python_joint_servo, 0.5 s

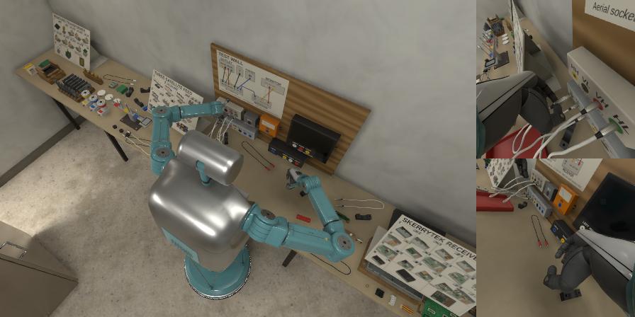R joints 55 67 -64 122 72 -48 24, 412 -198 179, -14 22 -96, 84 54 0, 11, tips 18 29 107, 17 66 108, 7 43 74. L joints 77 50 -84 90 49 -84 143, 577 352 163, 38 -25 -89, -2 -97 26, 0, tips 18 -36 106, 19 -56 108, 7 -45 63. Torso joints 365. Base. Camera -267 -345 1418, 45 30 -84, 56 -83 1
right.servo_j([0.952, 1.178, -1.116, 2.131, 1.253, -0.842, 0.419])
right.gripper.move(0.011)
right.move_thumb(0.018, 0.029, 0.107)
right.move_index(0.017, 0.066, 0.108)
right.move_middle(0.007, 0.043, 0.074)
left.servo_j([1.344, 0.873, -1.463, 1.566, 0.849, -1.458, 2.489])
left.gripper.move(0.000)
left.move_thumb(0.018, -0.036, 0.106)
left.move_index(0.019, -0.056, 0.108)
left.move_middle(0.007, -0.045, 0.063)
torso.move(0.365)
base.move(0.000, 0.000, 0.000)

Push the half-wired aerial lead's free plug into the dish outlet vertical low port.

right.servo_j([0.952, 1.178, -1.116, 2.130, 1.255, -0.841, 0.417])
right.move_thumb(0.017, 0.029, 0.106)
right.move_index(0.017, 0.065, 0.108)
right.move_middle(0.007, 0.044, 0.073)
left.servo_j([1.347, 0.837, -1.457, 1.516, 0.841, -1.471, 2.505])
left.move_thumb(0.019, -0.044, 0.102)
left.move_index(0.021, -0.048, 0.103)
left.move_middle(0.007, -0.045, 0.062)
